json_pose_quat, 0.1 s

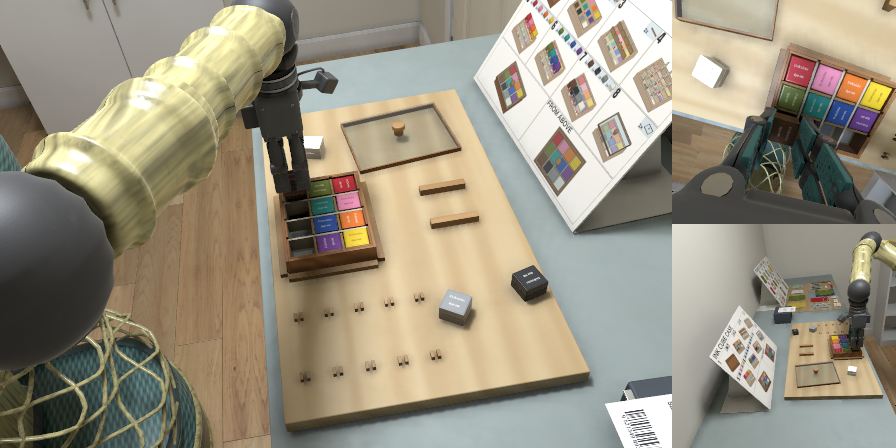R 594 -156 97, -1 1 -100, -17 -99 0, 32. Camera 499 -866 691, 15 69 -71, 95 -30 -10
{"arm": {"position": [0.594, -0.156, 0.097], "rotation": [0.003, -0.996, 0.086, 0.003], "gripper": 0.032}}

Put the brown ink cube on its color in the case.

{"arm": {"position": [0.594, -0.155, 0.095], "gripper": 0.000}}
